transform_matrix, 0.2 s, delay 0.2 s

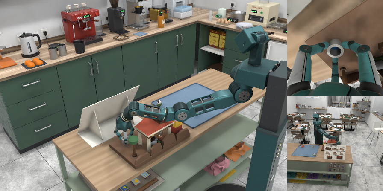R 590 408 60, 2 -2 -100, -96 -29 -2, 40, tips 0 -28 152, 25 14 152, -24 14 152. Base. Camera -361 1381 1111, 55 -68 -49, -79 -61 -4
matrix: 0.294 -0.956 0.023 0.590 -0.956 -0.294 -0.016 0.408 0.022 -0.017 -1.000 0.060; gripper: 0.040; thumb: 0.000 -0.028 0.152; index: 0.025 0.014 0.152; middle: -0.024 0.014 0.152
base: 0.000 0.000 0.000

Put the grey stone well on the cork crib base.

matrix: 0.294 -0.956 0.022 0.589 -0.956 -0.294 -0.016 0.408 0.022 -0.017 -1.000 0.055; gripper: 0.026; thumb: 0.000 -0.019 0.149; index: 0.015 0.007 0.148; middle: -0.015 0.007 0.148
base: 0.000 0.000 -0.001
